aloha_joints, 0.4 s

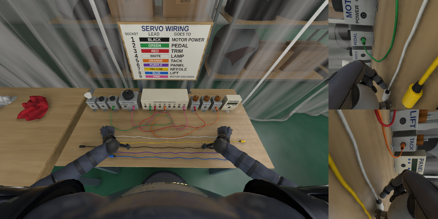R joints -7 46 -36 107 -28 -74 44, 400 -409 12, 2 -71 -70, 100 -2 5, 12, tips 13 28 124, 15 66 126, 6 44 74, -10 40 66, -21 39 59. L joints -4 45 -40 108 -29 -76 44, 404 388 12, 4 71 -70, -100 1 -6, 11, tips 12 -28 124, 15 -66 125, 7 -43 74, -10 -40 66, -22 -39 60. Torso joints 797. Base. Head 0 54. Camera 122 0 699, 58 0 -81, 0 -100 0
[-0.076, 0.791, -0.698, 1.880, -0.510, -1.333, 0.769, 0.12, 0.012, -0.028, 0.124, 0.015, -0.066, 0.125, 0.007, -0.043, 0.074, -0.010, -0.040, 0.066, -0.022, -0.039, 0.060, -0.124, 0.805, -0.623, 1.873, -0.495, -1.298, 0.761, 0.12, 0.013, 0.028, 0.124, 0.015, 0.066, 0.126, 0.006, 0.044, 0.074, -0.010, 0.040, 0.066, -0.021, 0.039, 0.059, 0.797, 0.000, 0.000, 0.000, 0.000, 0.950]

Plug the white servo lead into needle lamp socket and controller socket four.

[-0.077, 0.794, -0.697, 1.877, -0.508, -1.329, 0.772, 0.02, 0.015, -0.035, 0.124, 0.016, -0.058, 0.126, 0.007, -0.044, 0.074, -0.010, -0.040, 0.066, -0.022, -0.039, 0.060, -0.125, 0.809, -0.621, 1.871, -0.492, -1.294, 0.763, 0.00, 0.016, 0.035, 0.125, 0.016, 0.055, 0.126, 0.006, 0.043, 0.074, -0.010, 0.040, 0.066, -0.021, 0.039, 0.059, 0.797, 0.000, 0.000, 0.000, 0.000, 0.950]
